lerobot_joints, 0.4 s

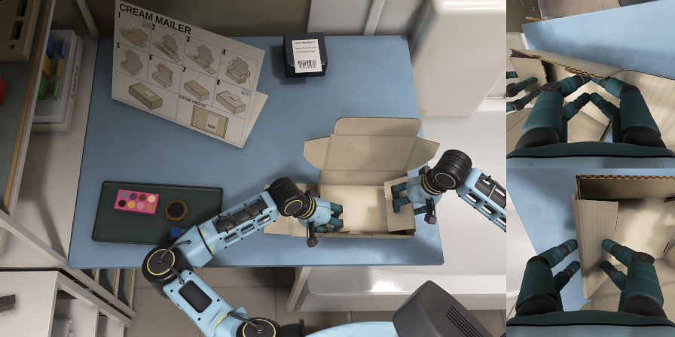R joints 67 42 -66 103 81 -92 -34, 468 -127 921, 0 19 -98, -1 98 19, 31, tips 19 -24 131, 19 23 131, -19 23 131, -19 -24 131. L joints 54 52 -64 118 87 -65 -31, 413 58 905, 2 -58 -81, -3 81 -58, 0, tips 19 7 130, 19 -6 130, -19 -7 130, -19 6 131. Torso joints 674. Base. Camera -14 242 2159, 41 2 -91, 5 -100 0
{"right_j1.pos": 66.5, "right_j2.pos": 42.3, "right_j3.pos": -65.7, "right_j4.pos": 103.5, "right_j5.pos": 80.9, "right_j6.pos": -92.4, "right_j7.pos": -33.9, "right_grip.pos": 28, "right_thumb_x.pos": 18.9, "right_thumb_y.pos": -24.5, "right_thumb_z.pos": 130.8, "right_index_x.pos": 18.6, "right_index_y.pos": 22.9, "right_index_z.pos": 131.4, "right_middle_x.pos": -18.6, "right_middle_y.pos": 23.3, "right_middle_z.pos": 131.3, "right_ring_x.pos": -18.6, "right_ring_y.pos": -24.3, "right_ring_z.pos": 131.2, "left_j1.pos": 53.9, "left_j2.pos": 51.7, "left_j3.pos": -64.1, "left_j4.pos": 117.5, "left_j5.pos": 86.8, "left_j6.pos": -65.2, "left_j7.pos": -31.0, "left_grip.pos": 0, "left_thumb_x.pos": 18.5, "left_thumb_y.pos": 7.3, "left_thumb_z.pos": 130.2, "left_index_x.pos": 18.6, "left_index_y.pos": -5.8, "left_index_z.pos": 130.2, "left_middle_x.pos": -18.6, "left_middle_y.pos": -7.2, "left_middle_z.pos": 130.0, "left_ring_x.pos": -18.6, "left_ring_y.pos": 5.9, "left_ring_z.pos": 130.5, "t1.pos": 674.0, "forward.pos": 0.0, "left.pos": 0.0, "turn_left.pos": 0.0}

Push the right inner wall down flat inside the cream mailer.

{"right_j1.pos": 66.2, "right_j2.pos": 42.0, "right_j3.pos": -66.2, "right_j4.pos": 103.1, "right_j5.pos": 80.4, "right_j6.pos": -92.3, "right_j7.pos": -34.0, "right_grip.pos": 25, "right_thumb_x.pos": 18.0, "right_thumb_y.pos": -22.5, "right_thumb_z.pos": 130.8, "right_index_x.pos": 18.6, "right_index_y.pos": 21.1, "right_index_z.pos": 132.0, "right_middle_x.pos": -18.6, "right_middle_y.pos": 22.3, "right_middle_z.pos": 131.3, "right_ring_x.pos": -18.6, "right_ring_y.pos": -22.4, "right_ring_z.pos": 130.4, "left_j1.pos": 59.7, "left_j2.pos": 52.5, "left_j3.pos": -65.2, "left_j4.pos": 115.8, "left_j5.pos": 85.5, "left_j6.pos": -77.2, "left_j7.pos": -30.4, "left_grip.pos": 0, "left_thumb_x.pos": 18.5, "left_thumb_y.pos": -4.6, "left_thumb_z.pos": 124.6, "left_index_x.pos": 18.6, "left_index_y.pos": 9.6, "left_index_z.pos": 121.8, "left_middle_x.pos": -18.6, "left_middle_y.pos": 9.3, "left_middle_z.pos": 121.5, "left_ring_x.pos": -18.6, "left_ring_y.pos": -12.8, "left_ring_z.pos": 120.8, "t1.pos": 673.5, "forward.pos": 0.0, "left.pos": 0.0, "turn_left.pos": 0.0}
